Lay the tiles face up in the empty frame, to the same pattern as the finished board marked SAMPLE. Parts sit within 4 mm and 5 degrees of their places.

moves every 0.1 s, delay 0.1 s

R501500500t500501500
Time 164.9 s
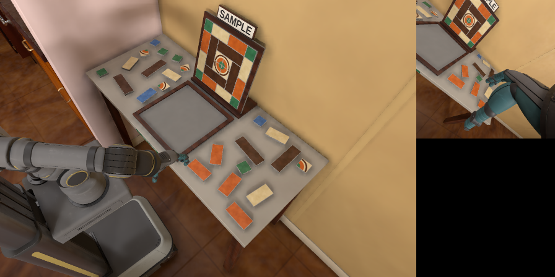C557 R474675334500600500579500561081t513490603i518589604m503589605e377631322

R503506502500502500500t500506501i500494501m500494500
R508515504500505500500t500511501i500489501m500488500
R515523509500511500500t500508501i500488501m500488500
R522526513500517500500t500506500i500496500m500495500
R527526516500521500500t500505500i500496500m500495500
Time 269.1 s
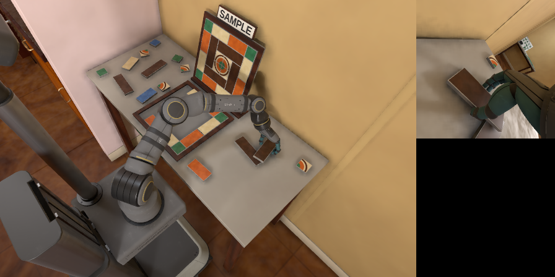C557 R564737393492599493579502439044t512511604i518567606m503567606e473672385

Rt501507499i499498499m500500499
Rt501512499i499496499m500499499
R500500500t501511499
Rt501512499i500493500m500495500
R499494500
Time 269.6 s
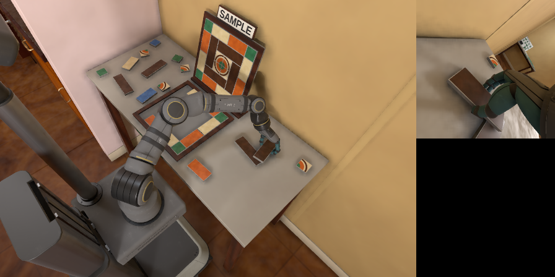C557 R563737393492599493579502439043t513512604i518568605m503568605e473672385

R497484501i500492499
R486479507501496499500t500511499
R469479516503490499500
R452484525504484498500
R441489530504479498500
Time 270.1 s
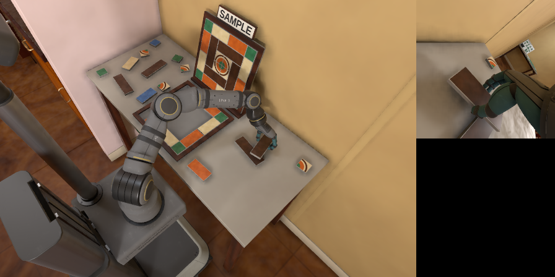C557 R555731398494600495584503446043t513512605i518567605m503568606e463664386

R437492534504477497500e437470496
R436494535504476497500
R437494537504476497500
R438495539503475497500
R440495541503475496500
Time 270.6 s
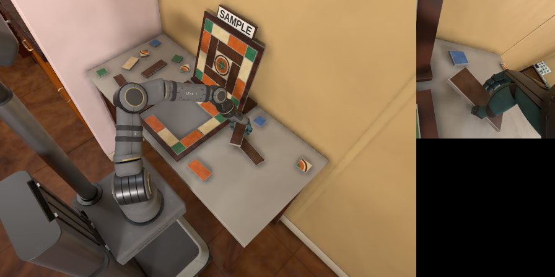C557 R527728414500600500598500482043t512512605i518567605m503568606e439652382

R442495544503475496500
R444496546503476496500
R446496549503476496500
R448496552502476495500
R451496554502475495500
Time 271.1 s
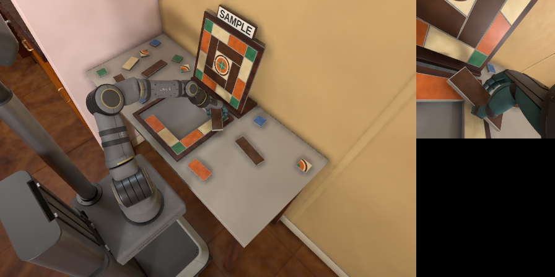C557 R506727432506600505599494513043t512512605i518567605m503568606e425650376

R454496557502475494500
R457497559502475494500
R459497561501476494500
R461498562501476494500
R464498560501477494500
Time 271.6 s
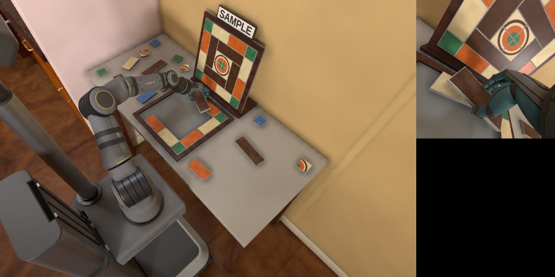C557 R488726457512599509588485546043t512512605i518567605m503568606e420654377

R468499557501478494500
R474500549501482496500
R480501539501488497500
R487501526501493499500
R494501514
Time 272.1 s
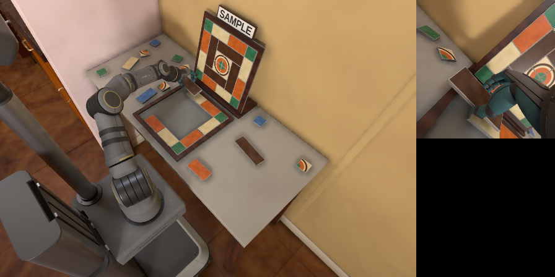C557 R477726476516598513574480565043t512512605i518567605m503568606e423661383

hold
hold
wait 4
R501498499
R502498499
hold
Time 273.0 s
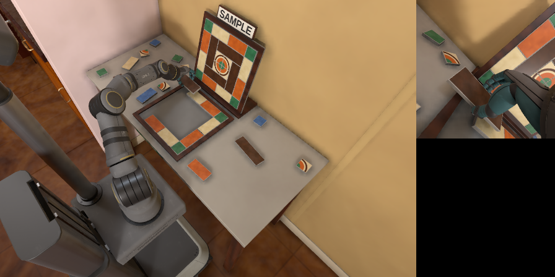C557 R477726478515598513573480565043t512512605i518567605m503568606e423662383

hold
hold
B500499500
B497492500
B492479500
B486465500
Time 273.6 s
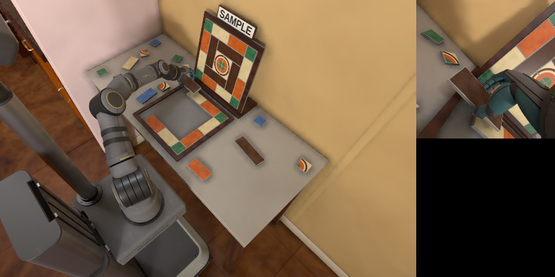C557 R478727475515598513573480565043t512512605i518567605m503568606e425661379

B482455500
B480449500
B479449500
B481453500
B485463500
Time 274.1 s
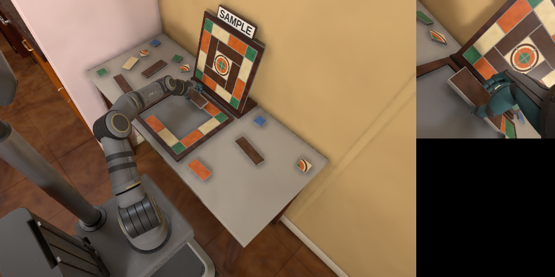C557 R488726448515598514573480565043t512512605i518567605m503568606e434661354

B491476500
Rt500512498i500494500m500496499
hold
hold
hold
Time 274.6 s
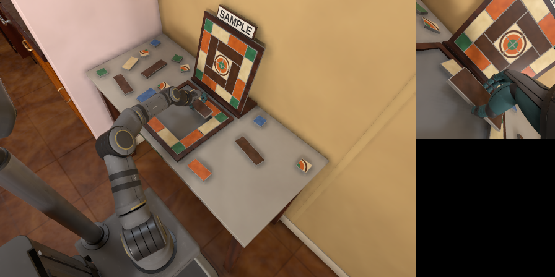C557 R490727442515598513573480565043t512512604i518568606m503568606e437662348

R501498498
hold
hold
R501504499499500500500
R500510499498501500500
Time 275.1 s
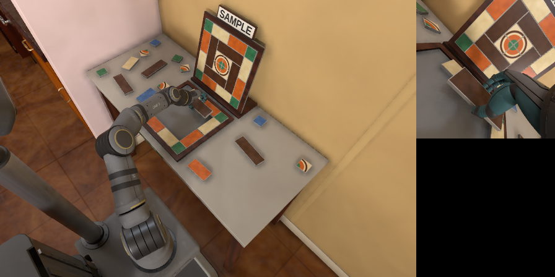C557 R490727442515598513573480565043t512512604i518568606m503568606e437662348

R500515498497501499500
R500516499497501499500
R500515499
R500513499
R500510499
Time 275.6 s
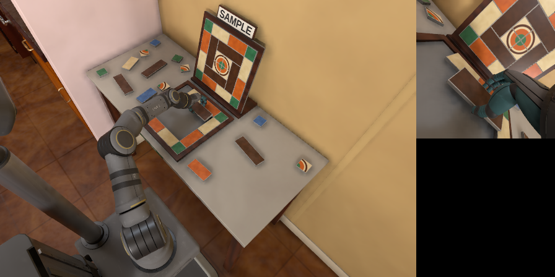C557 R490733442516598510573481565043t512512604i518568606m503568606e436666349

R500506499
R502503498
R503502497t500509499i500495500m500496499
Rt500503500i500498500m500499500
R502499499t500499500i500501500m500501500
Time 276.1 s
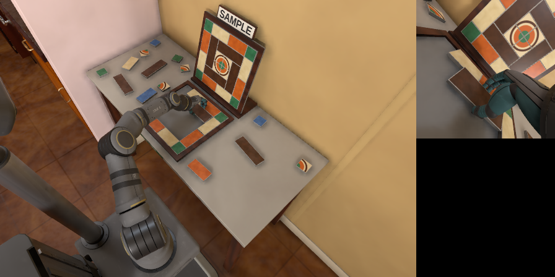C557 R490735441516598510573481565044t512512604i518568606m503568606e436666350

R503499501t500498500i500501500m500501500
R505499503t500498500i500502500m500502500
R506499504t500497500i500503500m500503500
R507499505t500497500i500503500m500503500
Rt500498500
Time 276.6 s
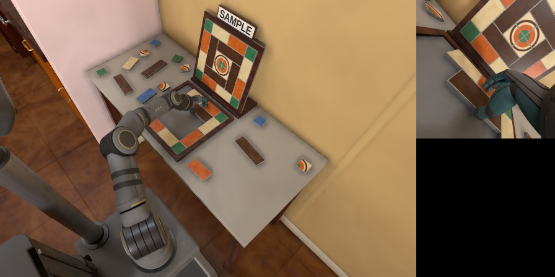C557 R492735443516598509574482565054t512506604i518572606m503572606e438667351

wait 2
Rt500503500
R502500500
Rt500504500
R501499499t500505500
R498498497
R499493495t501502500i500503500m500503500
R503485492
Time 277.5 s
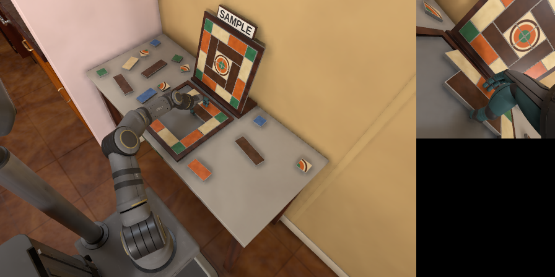C557 R492734442516598510574481565054t512506604i518572606m503573606e438667350

R514480484500501501500
R528480473499502503500t500498501
R540484462498503504500t500498501
R548489454498503505500t500498500
R551493450497503505500
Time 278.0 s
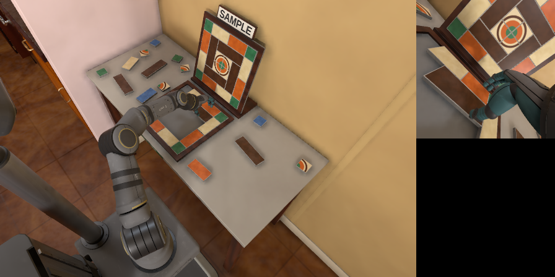C557 R501728433514599508575484564058t513504605i518575606m503575606e443655346

R552496449497504505500
R553498449497504505500
R553500449497504505500
R553502449497504505500
R553504449497504505500
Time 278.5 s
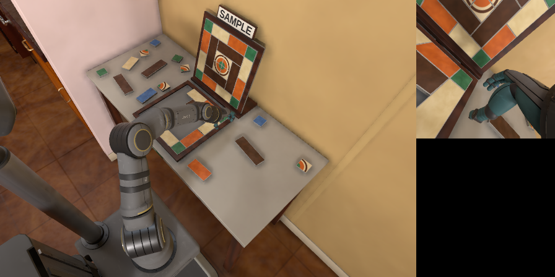C557 R524727410506600504580493560059t513504604i518575606m503575606e457644339

R551505451497504505500
R547507455498503505500
R539509462498502504500
R530512471
R519511481499501501500
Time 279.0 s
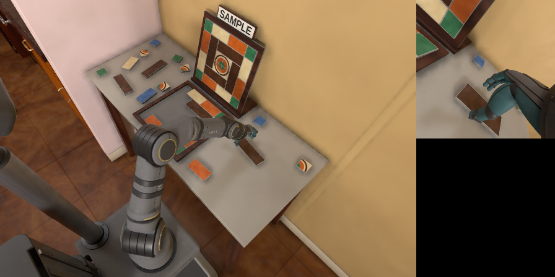C557 R542731393500600500582500557059t513504604i518575606m503575606e473640333

R510507490
hold
hold
hold
hold
hold
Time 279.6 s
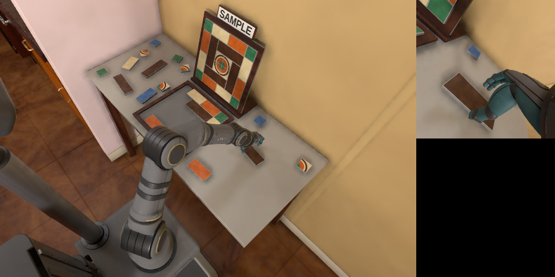C557 R545733391500600500583500556059t513504604i518575606m503575606e475641332

R500500500
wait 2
R500506500
R500512499501500501500
R500515499
R501514499
R500512500
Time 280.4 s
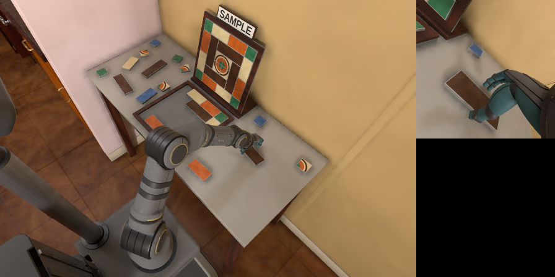C557 R544737391499600500583500556059t513504604i518575606m503575606e477642333

R501509500t500503500i500499500m500497500
R501506500t500509500i500493500m500492500
Rt500512500i500490500m500488500
Rt500511500i500490500m500489500
Rt500499500i500496500m500498500
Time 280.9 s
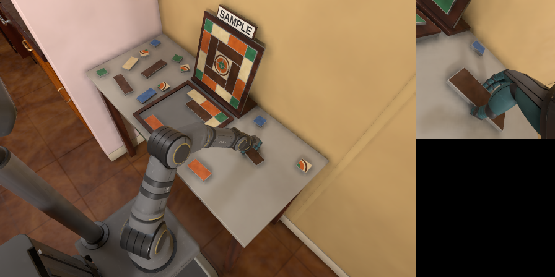C557 R545739391499600501583500556045t512509605i518567606m503567606e478643334

Rt500502500i500499500m500499499
Rt501507499i499497499m501498498
Rt501512499i499495499m501496499
Rt501512499i500494499
R499494500i500493499m500494499
R498484501t501512499
R491478503500496500500
R482480507500489499500m500495499
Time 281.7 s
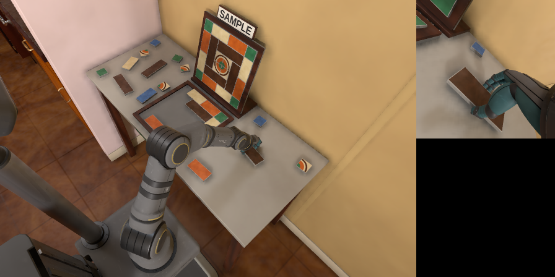C557 R543735391499600500581500558043t513511605i518567605m503567605e476642333

R474486510500483499500
R471491512500478499500
R471493512500477500500
R472494512501476500500
R472495512501476500500
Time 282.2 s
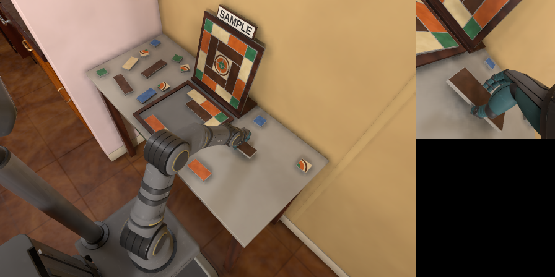C557 R531732396500600500560499580043t513511605i518567605m503567605e479637325

R472495512501476500500
R471496512500475499500
R471496512500475499500
R471496512501476500500
R471497512501476500500
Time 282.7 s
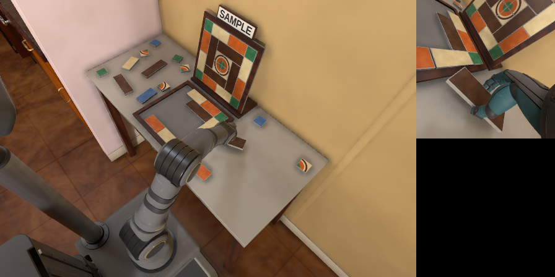C557 R520731401502600501532499595043t513511605i518567605m503567605e486637319

R471497512501476500500t499512498
R471497513500476499500
R471497512500476499500
R472497512500476499500
R472497512500476500500
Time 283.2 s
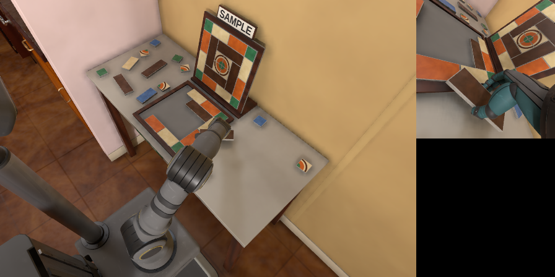C557 R507730406503600502495499600043t512511604i518566605m503567605e492640316

R472497512500476500500
R471498512500476500500
R471498512500476499500
R471499512500476499500
R470499512500476499500
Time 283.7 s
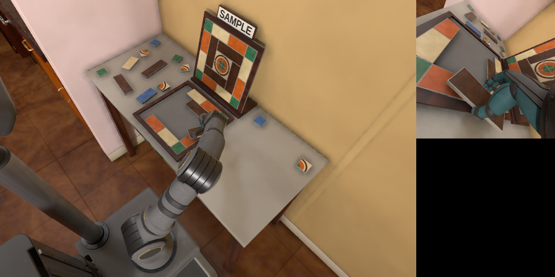C557 R496730411503600502464499593043t512511604i518566605m503567605e497645319

R470499512500475499500t501512499
R470499512500476499500
R471501512500479499500
R474502511500484500500
R479502508500490500500
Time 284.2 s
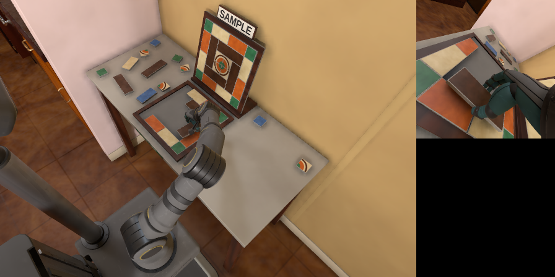C557 R484730416504600503437500577043t512511604i518566605m503567605e499650325

R488501504
hold
R499499500
hold
hold
R501502499497500503500
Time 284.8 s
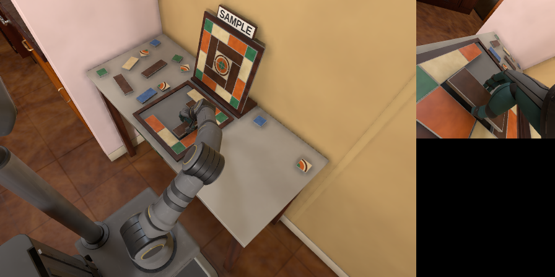C557 R480731417504600503434500575043t512511605i518566605m503567605e499651327

R501506498494500506500
R501508498494500506500
R501507499
R502504501
R502502502499500499500
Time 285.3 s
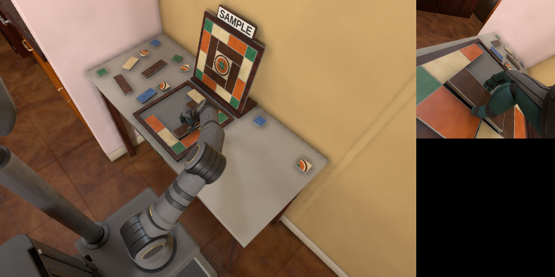C557 R480734417498600497433501575043t512511605i518566605m503567605e500655329

R501501502497500495500
R499502501494499491500
R498503501492499488500
R497503501491500487500t501509499i500495500m500496500
R498501501493500490500t500503500i500498500m500499500
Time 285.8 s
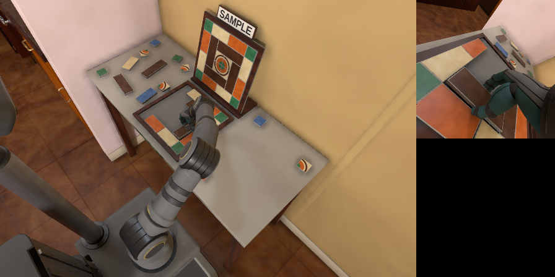C557 R480735417511599488434517573044t513511605i518567605m503567606e494654334

R500499499t500499500i500501500m500501500
R502499497t500498500i500501500
R503499496t500498500i500502500m500502500
R504499495t500497500i500503500m500503500
R505499495t500497500i500504500m500504500
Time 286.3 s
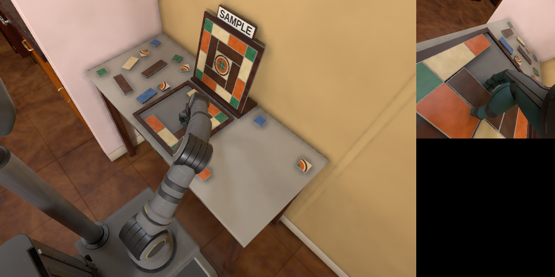C557 R481735417515598486435520573049t512509605i518570605m503570606e492652334

Rt500497500
Ri500502500m500502500
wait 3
Ri500499500
Rm500499500
R500499500i500498499m500499499
R500497501t500497500i499501500m500502499
R504490499501501500500t500498500i499502500
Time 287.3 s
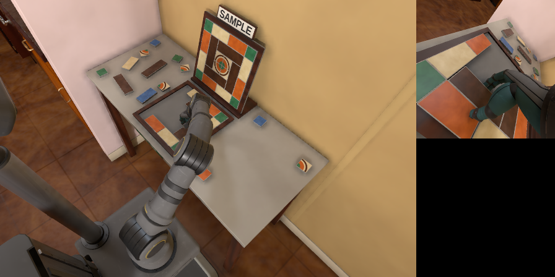C557 R482735416515598485435521573055t512505605i518573605m503573605e492652334

R511482496501503500500m500502500
R527480489502509500500i500501500
R541483484503515499500
R554488479505520499500
R559492477505522499500
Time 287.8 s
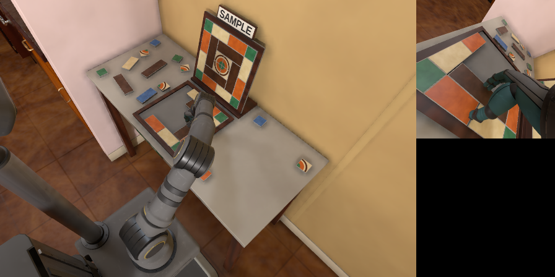C557 R491729413513598487443519580059t512504605i517575605m503575605e494647327

R562494476505523500500
R562495476505523500500
R562496476505523500500
R563497476505524500500
R563499475504524500500
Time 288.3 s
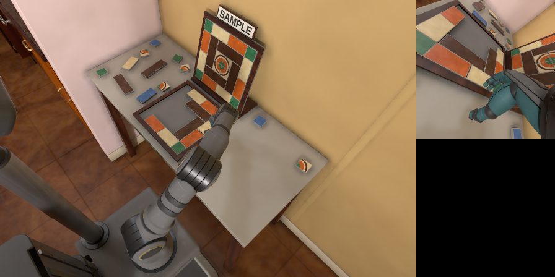C557 R516727404510599490472512595059t512504605i517575605m503575605e497644317

R563499475504524500500
R563499475504524500500
R563499476504524500500
R563500476504524500500
R563501476504523500500
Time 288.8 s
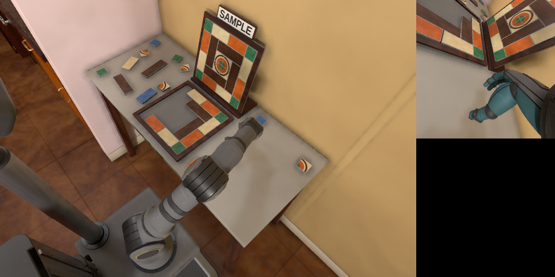C557 R542727394506600493506506600059t512504605i517575605m503575605e501645312

R563501476504523501500
R563502475503524501500
R563503475503524501500
R562504476503524501500
R563504476503524501500
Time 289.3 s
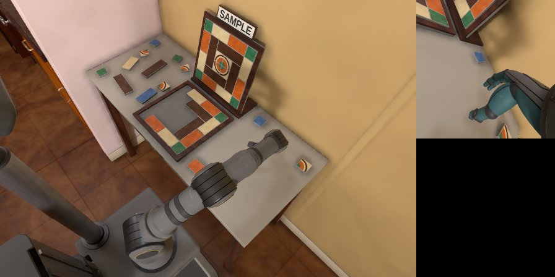C557 R568728384503600496539502592059t512504605i517575605m503575605e507651311

R562505476503524501500
R559506477502522501500
R553507479502520501500
R542509484502514500500
R531510488501509500500
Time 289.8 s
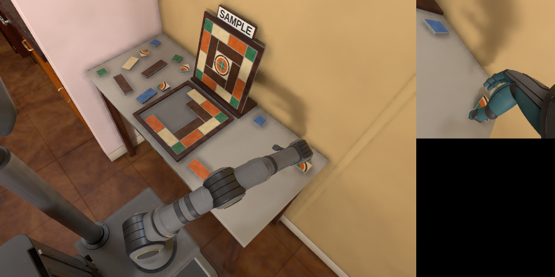C557 R593730375499600500567501574059t512504605i517575605m503575605e514662314

R518507493
R509504497
R503501499
hold
hold
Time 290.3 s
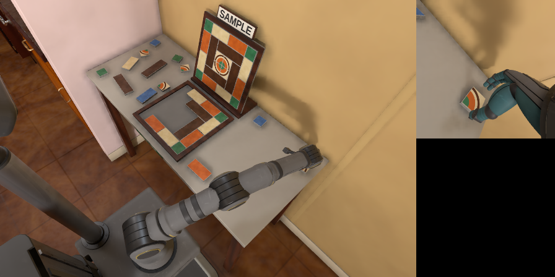C557 R598732373499600500570500571059t512504605i517575605m503575605e515667315

R500506500500501499500
R501511500
R500515500
R500514500
R500512500
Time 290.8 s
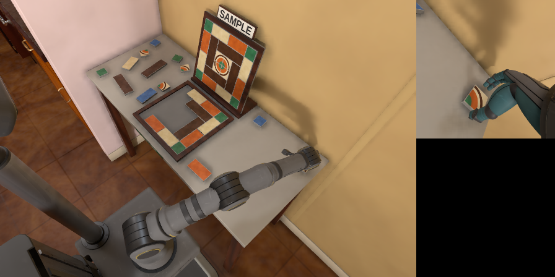C557 R598737373500600500571500571059t512504605i517575605m503575605e516669316

R500509500t500502500i500497500m500497500
R500506500t500508500i500491500m500492500
Rt500511500i500487500m500488500
Rt500511500i500489500m500488500
Rt501500500i501500500m500495500
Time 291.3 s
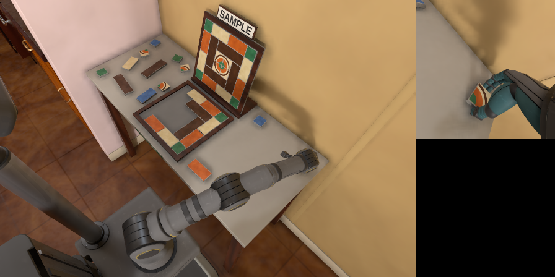C557 R598739373500600500571500571044t512510605i517566605m503566605e516670316

Rt501503500i500499500m500501500
Rt501508499i500497499m500501499
Rt500513498i500493499m500499499
Rm500497499
R500495500t500511499i500491500m500495500
R498485501i499491499
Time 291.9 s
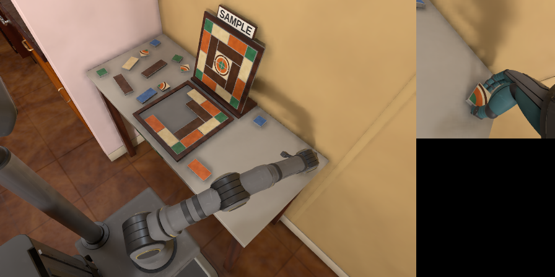C557 R598739373500600500571500571044t513511604i518567605m503567605e516670316

R488479506
R470480515501500499500
R454486524501501498500
R443490530502501498500
R438493531502501498500
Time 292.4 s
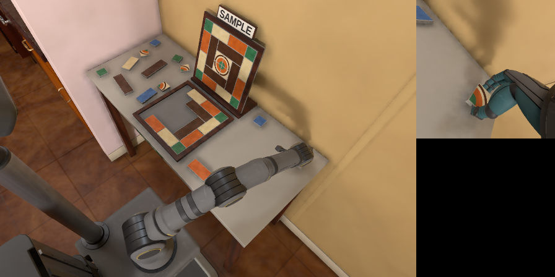C557 R588733379502600501571498570043t512510605i517565605m503566605e509656317

R437494532502501498500
R436495532502501498500
R436496532502501498500
R436496532502501498500
R437497532502501498500
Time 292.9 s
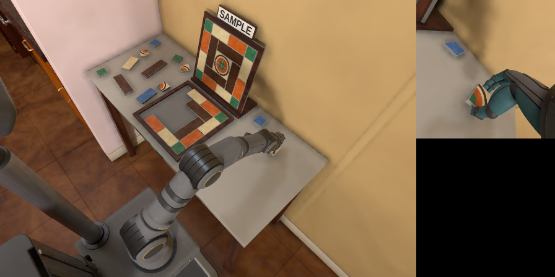C557 R559731393506600504572493569043t512510605i517565605m503566605e492644325

R437496533502501498500
R437497533503501498500
R437496533503501498500
R436497533502500498500
R436497533502500497500
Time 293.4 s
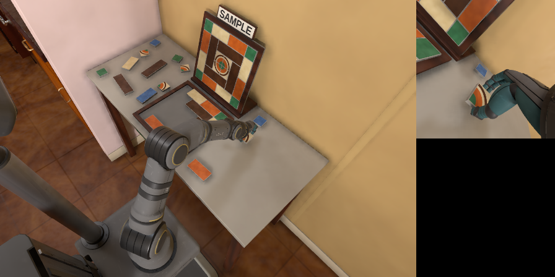C557 R533730407509599508573488568043t512510605i517565605m503566605e469642335

R436498533502500497500
R435498533502501497500
R435498533502501498500
R435498533502501498500
R436498533503501498500
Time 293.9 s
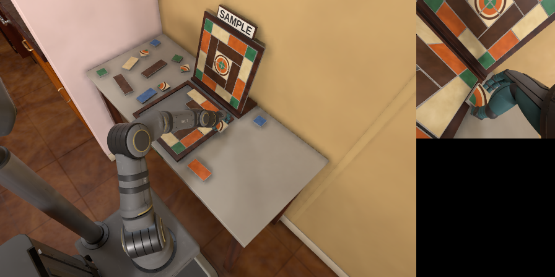C557 R510729419512599510573484567043t512510605i517565605m503566605e445648341

R439499532503501497500
R443500529
R452501525502500498500
R463502519
R475503513
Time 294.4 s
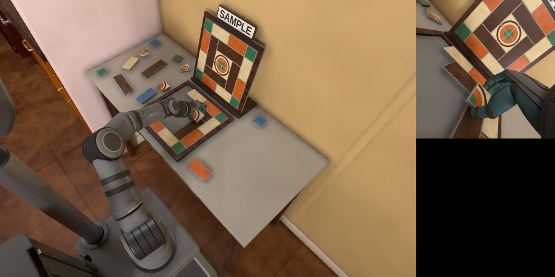C557 R485730432515598513573480565043t512510605i517565605m503566605e429658342

hold
hold
hold
hold
R501504500499500499500
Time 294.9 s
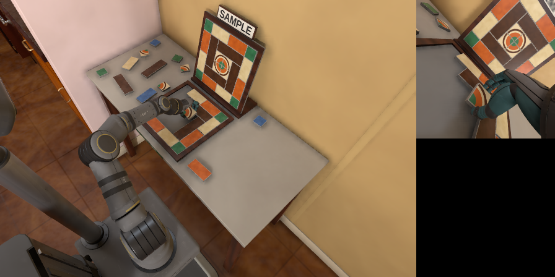C557 R481730434515598514573479565043t512510605i517565605m503566605e427660342

R501508500498501498500
R502512500498501498500
R501512499
R501510499
R501507499
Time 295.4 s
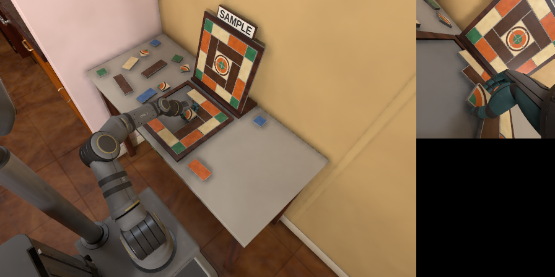C557 R482734434517598512573479565043t512510605i517565605m503566605e426663343

R502503498
R503501497t500509499i500495499m500497499
R502499497t500503500i500498500m500499500
Rt500499500i500501500m500501500
R501499501t500498500i500501500m500501500
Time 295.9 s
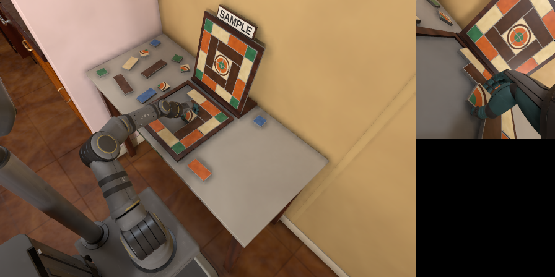C557 R482735433517598512573479565045t512509605i517566605m503567606e426663343

R503499502t500498500i500502500m500502500
R505499504t500498500i500502500m500503500
R506499504t500497500i500505500m500505500
R505500503
hold
